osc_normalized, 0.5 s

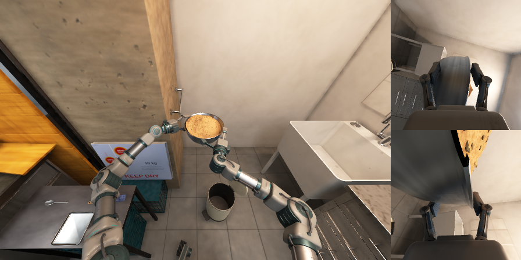R 689 76 1066, 99 11 -12, 14 -19 97, 67. L 729 301 1066, 80 -59 -10, 20 11 97, 67. Base. Camera 133 35 1591, 69 25 -68, 35 -94 0

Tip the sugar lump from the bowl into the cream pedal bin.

[0.000, 0.000, 0.000, 0.000, 0.000, 0.000, -0.21, 0.000, -0.002, 0.000, 0.000, 0.000, 0.000, -0.20, 0.046, -0.028, 0.008]
